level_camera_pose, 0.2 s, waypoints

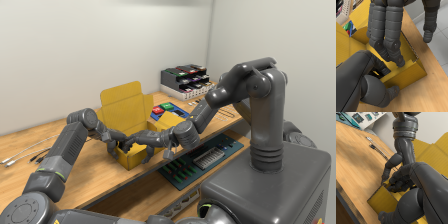R -107 497 585, -43 89 14, -84 -45 29, 58, tips 15 10 124, 22 84 125, 4 83 125, -13 83 122, -27 86 109. L -179 529 619, 1 100 -1, -68 -1 -73, 7, tips 15 -38 123, 16 -59 124, 4 -60 124, -12 -60 121, -27 -60 109. Base. Camera 1384, 1 47 88, 100 -3 0
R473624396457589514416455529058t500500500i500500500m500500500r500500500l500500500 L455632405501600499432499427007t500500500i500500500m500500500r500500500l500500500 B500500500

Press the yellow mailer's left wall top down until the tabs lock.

R474628396461591513414459529043i500481499l499500500 L455632405501600499432499427000t505467483i503521491m500510496r500504498l500502499
